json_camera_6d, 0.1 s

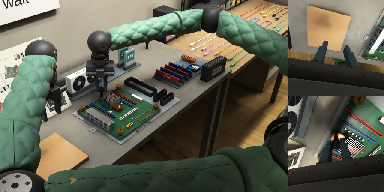R -176 -31 1346, -4 82 57, 100 0 7, 21. L -295 56 1037, -3 82 57, 65 -42 64, 42. Camera 823, 3 -82 -57
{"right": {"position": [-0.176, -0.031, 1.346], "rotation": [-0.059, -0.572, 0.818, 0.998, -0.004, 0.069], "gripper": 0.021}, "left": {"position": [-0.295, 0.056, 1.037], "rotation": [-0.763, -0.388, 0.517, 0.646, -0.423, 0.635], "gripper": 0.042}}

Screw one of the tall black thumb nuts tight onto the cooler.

{"right": {"position": [-0.176, -0.030, 1.346], "rotation": [0.010, -0.572, 0.820, 0.999, 0.035, 0.011], "gripper": 0.000}, "left": {"position": [-0.295, 0.056, 1.037], "rotation": [-0.763, -0.388, 0.517, 0.646, -0.423, 0.635], "gripper": 0.042}}
